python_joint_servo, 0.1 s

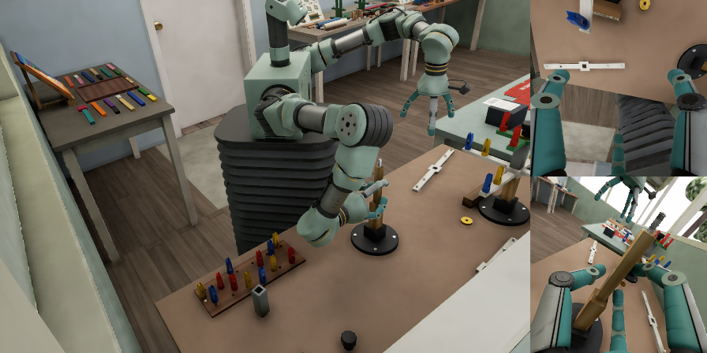R joints 115 40 140 124 23 136 19, 345 -325 188, 63 77 -4, 77 -63 3, 43, tips 0 -29 147, 26 15 146, -26 14 146. L joints 113 4 -98 79 -101 107 -51, 492 -44 268, 0 0 -100, 0 -100 0, 142, tips 0 82 147, 71 -41 147, -71 -41 147. Torso joints 299. Base. Camera 300 -1211 829, -25 80 -55, 97 23 -10
right.servo_j([2.008, 0.690, 2.438, 2.157, 0.404, 2.369, 0.338])
right.gripper.move(0.043)
right.move_thumb(0.000, -0.029, 0.147)
right.move_index(0.026, 0.015, 0.146)
right.move_middle(-0.026, 0.014, 0.146)
left.servo_j([1.970, 0.078, -1.709, 1.386, -1.761, 1.876, -0.893])
left.gripper.move(0.142)
left.move_thumb(0.000, 0.082, 0.147)
left.move_index(0.071, -0.041, 0.147)
left.move_middle(-0.071, -0.041, 0.147)
torso.move(0.299)
base.move(0.000, 0.000, 0.000)

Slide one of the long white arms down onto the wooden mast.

right.servo_j([2.068, 0.747, 2.437, 2.149, 0.449, 2.253, 0.442])
right.move_thumb(0.000, -0.030, 0.147)
right.move_index(0.025, 0.015, 0.146)
